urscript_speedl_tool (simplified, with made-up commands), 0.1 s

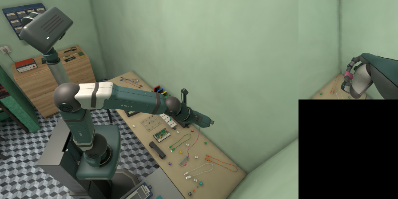R 258 606 438, 33 81 49, 83 0 -56, 4, tips 18 33 107, 22 58 108, 7 46 62. Base. Camera 1249, 1 73 69, 100 -1 0

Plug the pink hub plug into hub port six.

speedl(in_tool([0.000, 0.000, 0.000, 0.00, 0.00, 0.00]), a=5)
rq_move(255)
set_thumb([0.000, 0.000, 0.000])
set_index([0.000, 0.000, 0.000])
set_middle([0.000, 0.000, 0.000])
set_base([0.000, 0.000, 0.00])
